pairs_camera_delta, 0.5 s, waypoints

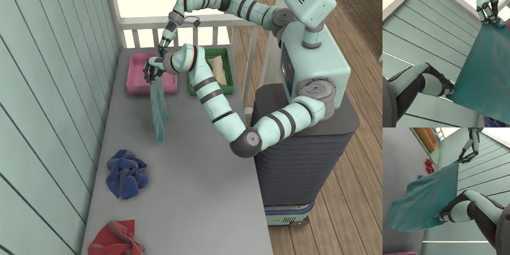R -112 -318 1236, -35 61 71, -40 59 -70, 0, tips 12 35 106, 17 42 106, 3 40 107. L -137 -164 1021, -40 60 70, 76 64 -12, 0, tips 12 -33 106, 18 -40 105, 4 -41 106. Base. Camera 1067, -2 -65 -76

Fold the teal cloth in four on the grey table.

R: position x=-37 y=-45 z=-37 rotation rx=+0.6 ry=-3.0 rz=+1.1 grip=+1 thumb thumb_x=+2 thumb_y=+15 thumb_z=-5 index index_x=+0 index_y=-9 index_z=-3 middle middle_x=+1 middle_y=-6 middle_z=-3 | L: position x=-10 y=+2 z=-8 rotation rx=-3.3 ry=+4.4 rz=+5.7 grip=+1 thumb thumb_x=+1 thumb_y=-14 thumb_z=-5 index index_x=-1 index_y=+9 index_z=-4 middle middle_x=+1 middle_y=+5 middle_z=-3 | base forward=+0 left=+0 turn_left=+0.0
